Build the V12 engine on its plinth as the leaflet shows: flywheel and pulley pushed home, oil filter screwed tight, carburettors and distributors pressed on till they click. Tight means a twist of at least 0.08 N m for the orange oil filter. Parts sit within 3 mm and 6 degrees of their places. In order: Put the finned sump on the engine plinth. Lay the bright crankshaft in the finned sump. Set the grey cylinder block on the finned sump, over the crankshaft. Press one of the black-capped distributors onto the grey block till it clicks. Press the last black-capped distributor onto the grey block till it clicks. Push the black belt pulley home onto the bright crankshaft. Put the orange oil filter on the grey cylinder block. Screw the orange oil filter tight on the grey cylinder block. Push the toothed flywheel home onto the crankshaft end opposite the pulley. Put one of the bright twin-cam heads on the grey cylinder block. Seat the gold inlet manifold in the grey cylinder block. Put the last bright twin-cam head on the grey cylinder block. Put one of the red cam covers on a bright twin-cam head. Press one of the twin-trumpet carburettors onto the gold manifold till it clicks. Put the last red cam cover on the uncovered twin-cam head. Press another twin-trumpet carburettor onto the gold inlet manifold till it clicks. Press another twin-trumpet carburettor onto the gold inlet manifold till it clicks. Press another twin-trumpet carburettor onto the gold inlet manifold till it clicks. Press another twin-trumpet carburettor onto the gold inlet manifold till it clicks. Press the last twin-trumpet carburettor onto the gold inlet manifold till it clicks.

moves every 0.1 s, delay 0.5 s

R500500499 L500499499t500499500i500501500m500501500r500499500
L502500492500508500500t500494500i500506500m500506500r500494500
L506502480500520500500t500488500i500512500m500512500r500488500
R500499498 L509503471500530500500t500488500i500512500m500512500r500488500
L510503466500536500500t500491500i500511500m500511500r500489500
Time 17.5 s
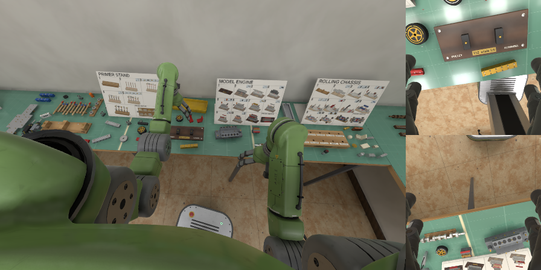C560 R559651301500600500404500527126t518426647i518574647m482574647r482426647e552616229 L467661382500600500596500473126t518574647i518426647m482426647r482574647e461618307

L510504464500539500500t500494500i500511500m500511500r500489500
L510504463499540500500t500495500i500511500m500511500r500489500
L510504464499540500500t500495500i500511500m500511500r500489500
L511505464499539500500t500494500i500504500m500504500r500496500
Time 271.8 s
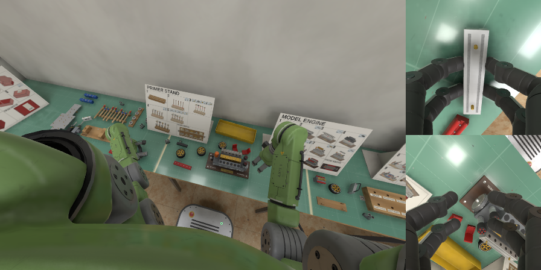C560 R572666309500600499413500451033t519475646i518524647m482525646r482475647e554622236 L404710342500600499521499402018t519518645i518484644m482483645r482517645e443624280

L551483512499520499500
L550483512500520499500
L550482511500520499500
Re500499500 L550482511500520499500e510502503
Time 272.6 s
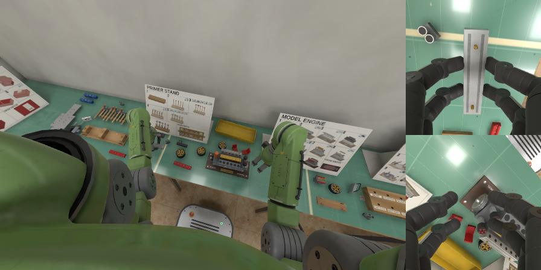C560 R572666309500600499413500451033t519475646i518524647m482525646r482475647e553621236 L436691349500600500477499403018t519518645i518484644m482483645r482517645e452618275

Re500499500 L543477489500522499500e508501494
L537475474499523499500
L528475463499521499500
L520477460499518500500
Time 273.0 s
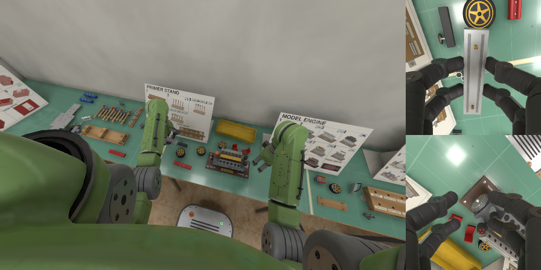C560 R571665309500600499413500451033t519475646i518524647m482525646r482475647e553620236 L457682354500600500450499413018t519518645i518484644m482483645r482517645e456617277

L514482465499515500500
L510487474499511499500
L505493486499506499500
hold
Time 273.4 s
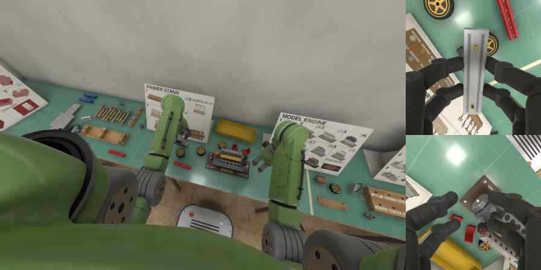C560 R571665309500600499413500451033t519475646i518524647m482525646r482475647e553620236 L476671345500600500423500437018t519518645i518484644m482483645r482517645e459615270

hold
hold
hold
hold
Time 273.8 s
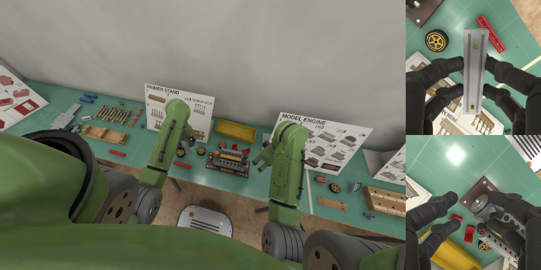C559 R572665309500600500413500451033t519475646i518524647m482525646r482475647e553620237 L480665335500600500413500450018t519518645i518484644m482483645r482517645e458614262

hold
hold
L500500499
hold
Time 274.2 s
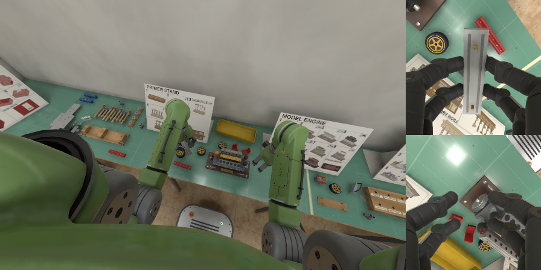C560 R571665309500600499413500451033t519475646i518524647m482525646r482475647e553620236 L480665334500600499413499450018t519518645i518484644m482483645r482517645e458614262

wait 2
B499497500
B498490500
B496479500
B494467500
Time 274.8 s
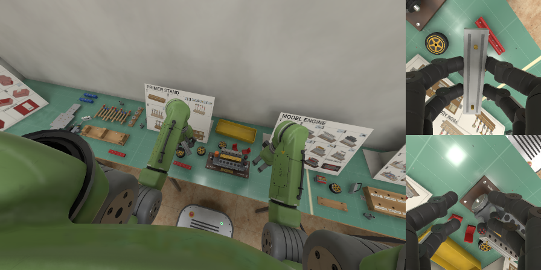C560 R571665309500600499413500451033t519475646i518524647m482525646r482475647e553620236 L480665334500600499413499450018t519518645i518484644m482483645r482517645e458614262

B492457501
B491449501
B490444500
B489442500
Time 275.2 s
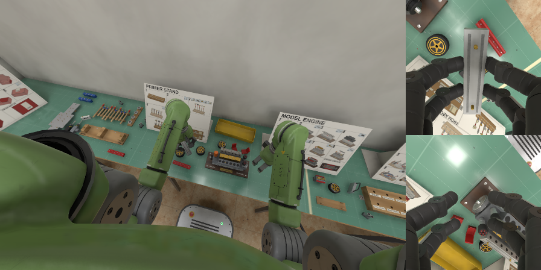C560 R573665308501600499413500451033t519475646i518524647m482525646r482475647e556620235 L481665334500600499413500450018t519518645i518484644m482483645r482517645e460614261

B489442501
B490444501
B491448500
B492454500
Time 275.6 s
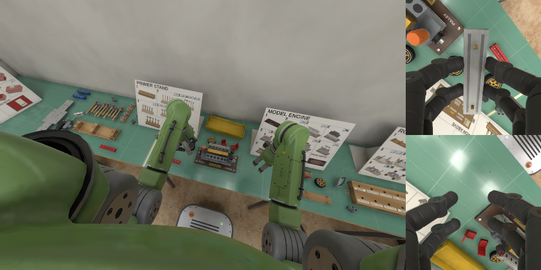C560 R572665309500600500413500451033t519475646i518524647m482525646r482475647e553620236 L481665334500600499413499450018t519518645i518484644m482483645r482517645e458614262

B493463500
B495473500
B497484500
hold
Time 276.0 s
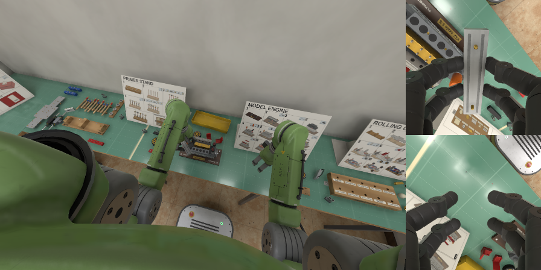C559 R571665309500600500413500451033t519475646i518524647m482525646r482475647e553620237 L480665334500600499413499450018t519518645i518484644m482483645r482517645e457614262

hold
hold
hold
hold
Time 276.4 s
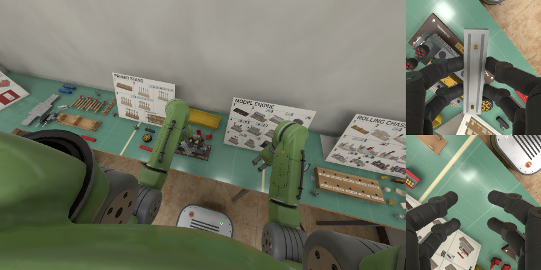C559 R570665309500600500413500451033t519475646i518524647m482525646r482475647e550620238 L479665335499600499413499450018t519518645i518484644m482483645r482517645e455614263

hold
L501503500503491496500
L499508503507482491500
L496512504510476488500
